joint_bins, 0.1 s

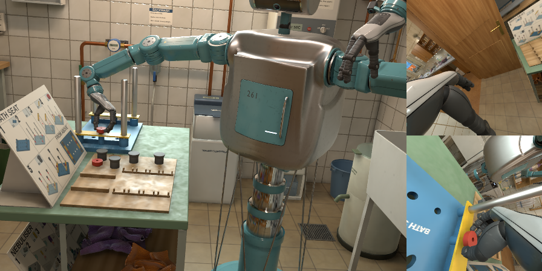R joints 68 80 -100 44 150 -87 -164, 324 -601 85, 36 10 -93, -27 96 0, 38, tips 15 20 124, 21 73 125, 3 73 125. L joints 88 77 -27 118 99 -107 27, 354 360 474, 0 0 -100, -97 26 -1, 96, tips 15 12 123, 21 -106 124, 4 -106 125. Torso joints 356. Base. Camera 1266 641 610, -75 -58 -33, -63 77 8

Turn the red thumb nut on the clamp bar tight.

128 128 128 128 128 128 130 90 128 130 128 128 126 128 129 126 128 128 128 128 128 128 128 128 255 128 128 128 128 128 128 128 128 128 128 128 128 128
